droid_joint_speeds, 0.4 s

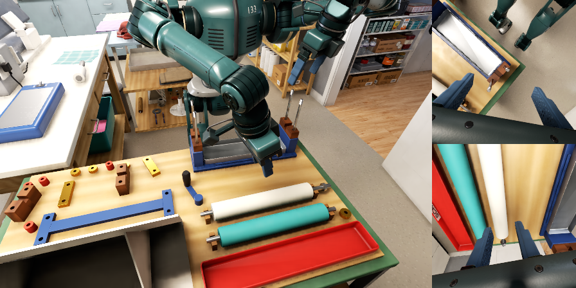R joints 107 11 -124 49 -40 73 108, 606 -76 167, -4 29 -96, -99 -13 0, 36. L joints 109 34 -90 94 122 -100 91, 412 112 276, -23 -12 -97, -46 89 0, 94. Torso joints 406. Base. Camera 934 -265 548, -73 18 -66, 25 97 -1

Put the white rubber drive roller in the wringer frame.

[-0.05, -0.12, -0.05, -0.13, -0.02, -0.05, 0.23, 0.67, 0.00, 0.00, 0.00, 0.00, 0.00, 0.00, 0.00, 0.14, 0.000, 0.000, 0.000, 0.000]
